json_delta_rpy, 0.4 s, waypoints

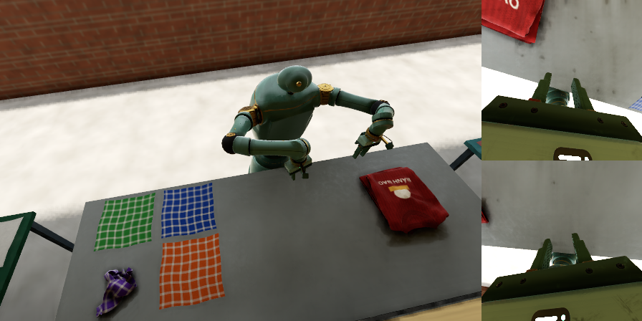R 522 -168 1036, -1 16 -99, 2 -99 -16, 40. L 537 167 1039, 0 -17 -99, 3 -99 17, 40. Base. Camera 1021 -619 1955, -59 20 -78, 38 93 -4

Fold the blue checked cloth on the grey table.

{"right": {"position": {"x": 0.5, "y": 0.3, "z": -0.2}}, "left": {"position": {"x": 0.4, "y": 0.2, "z": -0.2}}, "base": {"forward": -32.4, "left": -105.5, "turn_left": 2.2}}
